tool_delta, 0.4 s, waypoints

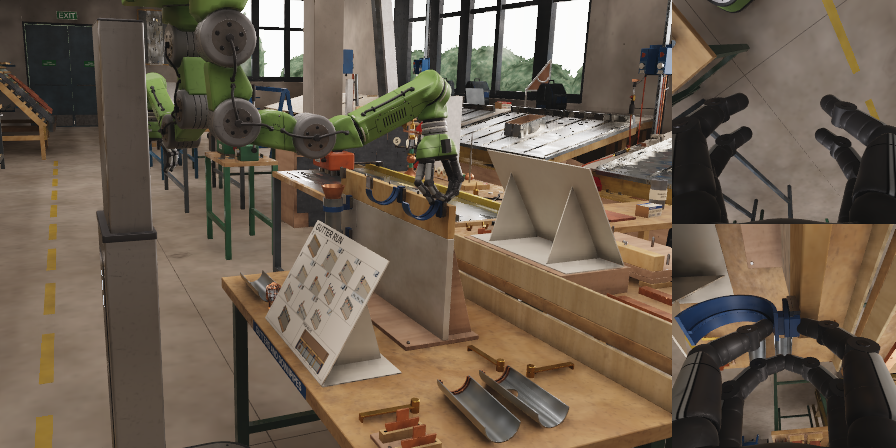R 253 278 1497, 13 98 -16, 92 -6 38, 20, tips 18 -17 145, 18 19 146, -18 5 141, -18 -4 140. L -574 301 2087, 0 100 0, -98 0 22, 66, tips 19 41 146, 18 -41 146, -18 -40 147, -18 41 147. Base. Camera 647, 0 22 97, 100 -2 0

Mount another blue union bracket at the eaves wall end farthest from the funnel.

R501499504500500500496t500499500i500500500m500500500r500500500 L500500500500500500499t500500500i500499500m500500500r500500500 B500500500
